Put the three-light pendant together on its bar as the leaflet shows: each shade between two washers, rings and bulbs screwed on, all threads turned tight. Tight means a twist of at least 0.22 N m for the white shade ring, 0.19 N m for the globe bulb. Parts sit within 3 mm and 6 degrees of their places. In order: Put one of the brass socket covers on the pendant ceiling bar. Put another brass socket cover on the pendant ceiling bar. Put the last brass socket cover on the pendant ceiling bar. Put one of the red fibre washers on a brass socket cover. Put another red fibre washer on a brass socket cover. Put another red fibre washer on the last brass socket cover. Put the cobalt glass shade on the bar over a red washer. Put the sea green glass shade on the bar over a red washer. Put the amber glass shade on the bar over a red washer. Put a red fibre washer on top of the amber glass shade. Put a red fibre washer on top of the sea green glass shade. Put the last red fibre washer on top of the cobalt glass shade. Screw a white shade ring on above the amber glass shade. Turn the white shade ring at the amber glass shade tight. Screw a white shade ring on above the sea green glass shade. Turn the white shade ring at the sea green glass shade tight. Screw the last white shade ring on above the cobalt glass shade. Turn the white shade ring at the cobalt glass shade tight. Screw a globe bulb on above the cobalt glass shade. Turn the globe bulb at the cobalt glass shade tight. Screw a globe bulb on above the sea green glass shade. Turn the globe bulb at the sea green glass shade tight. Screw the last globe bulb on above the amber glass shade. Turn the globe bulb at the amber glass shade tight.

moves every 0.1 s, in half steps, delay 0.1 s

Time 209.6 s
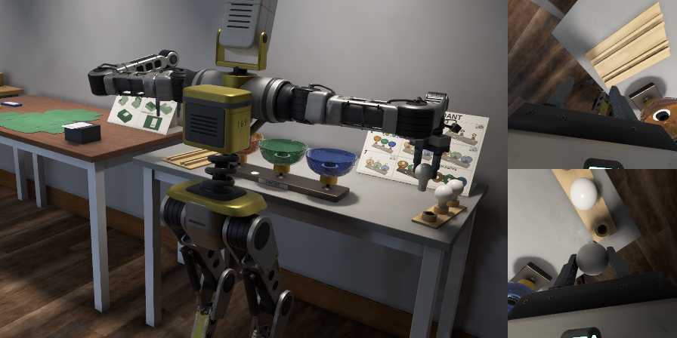C518 R634611606500600501555500416054e601559541 L424603723500600500600500506066e378564670

R420466559500460502500
R420470559502462502500
R420472559500462500500e527500547
R418472558500460500500
R418474558500460502500
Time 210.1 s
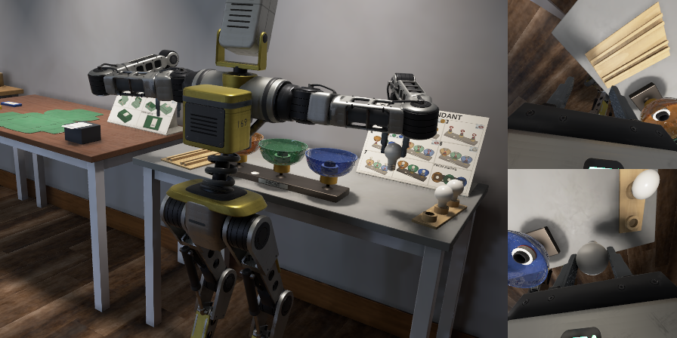C518 R612602621500600500582500443054e607560551 L424603723500600500600500506066e378564670

R420474559500462502500e529486573 Le498500500
R420474559500462500500e524474581
R418476560502460500500e521478588
R416484560500456502500
R418494560500452502500
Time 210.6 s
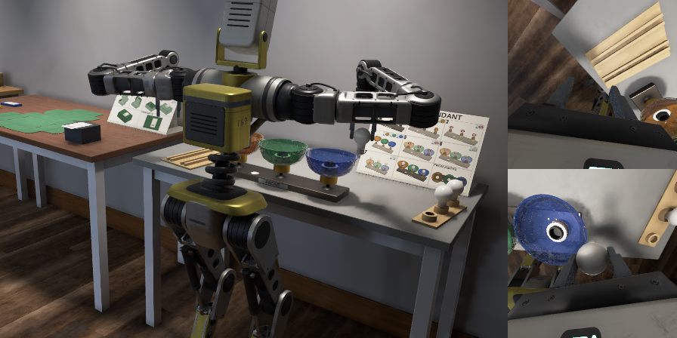C518 R592595636501600500596499474054e614556572 L424603723500600500600500506066e378564670

R425518555500448500500
R436538547502448500500
R459544528502460502500
R484538512502476502500
R498522502500488500500
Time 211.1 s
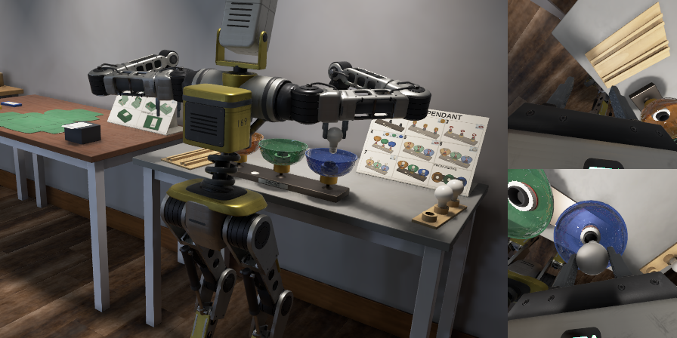C518 R572600651500600500598500521054e615558594 L424603723500600500600500506066e378564670

R500508498
R500502500500500500500
R500500500
R500502500500500500506
R500512500
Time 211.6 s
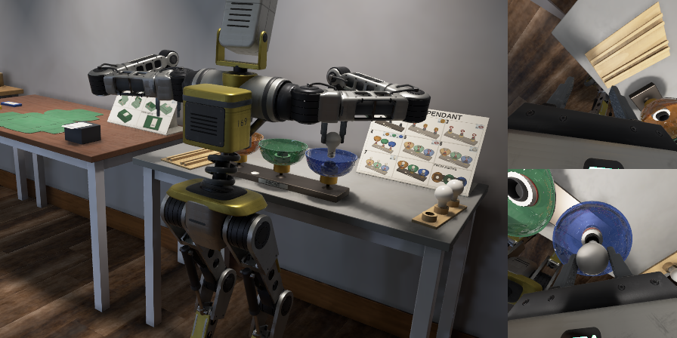C518 R572603651500600500596500527054e616559594 L424603723500600500600500506066e378564670

R498524500
R500528500
R500524500
R500520500
R500514500
